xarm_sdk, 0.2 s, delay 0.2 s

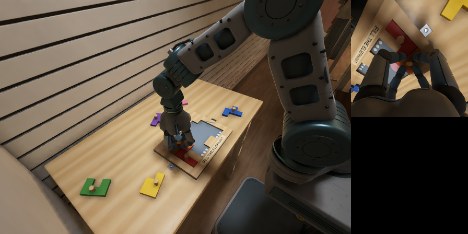R 462 220 802, -5 -6 -100, 100 8 -5, 30, tips 0 -24 157, 24 0 157, 0 25 158, -25 0 157. Camera 176 522 1302, 52 -53 -67, -73 -68 -3
arm.set_servo_cartesian([462.1, 219.6, 802.0, -177.0, 3.2, 94.7])
arm.set_gripper_position(158)
arm.move_thumb(0.0, -24.3, 157.1)
arm.move_index(24.4, 0.0, 157.2)
arm.move_middle(0.0, 24.6, 157.5)
arm.move_ring(-24.8, 0.0, 156.9)

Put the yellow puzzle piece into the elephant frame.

arm.set_servo_cartesian([454.8, 244.1, 843.4, -178.0, 2.7, 93.0])
arm.set_gripper_position(159)
arm.move_thumb(0.0, -24.7, 156.8)
arm.move_index(24.9, 0.0, 157.2)
arm.move_middle(0.0, 24.3, 157.5)
arm.move_ring(-24.6, 0.0, 156.8)
